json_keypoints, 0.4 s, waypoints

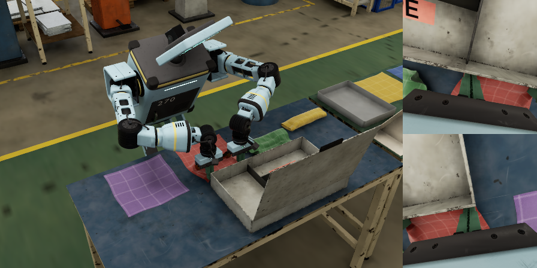R 553 -77 29, 10 0 -100, 0 -100 0, 2. L 558 82 30, 9 1 -100, -1 -100 -1, 2. Base. Camera 1678 -792 1272, -68 41 -61, 52 85 -1
{"right": {"points": [541.2, -77.8, 148.3, 552.8, -66.3, 28.9, 552.9, -88.3, 28.8]}, "left": {"points": [546.4, 80.7, 149.1, 557.5, 70.5, 29.5, 557.8, 92.8, 29.7]}, "base": [0.0, 0.0, 0.000]}

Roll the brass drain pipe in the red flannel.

{"right": {"points": [518.2, -78.4, 178.5, 536.8, -68.0, 60.0, 536.9, -88.0, 60.0]}, "left": {"points": [521.2, 81.3, 180.8, 540.5, 72.3, 62.3, 540.7, 92.3, 62.5]}}
